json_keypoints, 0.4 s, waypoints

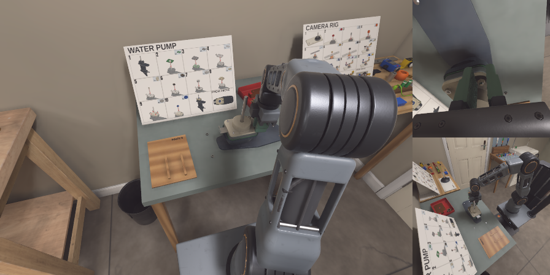R 441 -155 98, 2 3 -100, -99 17 -1, 17. Base. Head -14 49. Camera 16 147 590, 64 -16 -75, -25 -97 0
{"arm": {"points": [438.6, -158.6, 217.7, 459.1, -157.7, 98.0, 422.5, -151.6, 97.5]}, "base": [0.0, 0.0, 0.000], "head": [-0.249, 0.848]}

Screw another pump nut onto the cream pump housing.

{"arm": {"points": [426.2, -146.7, 244.8, 450.5, -152.3, 125.2, 407.2, -135.8, 124.6]}}
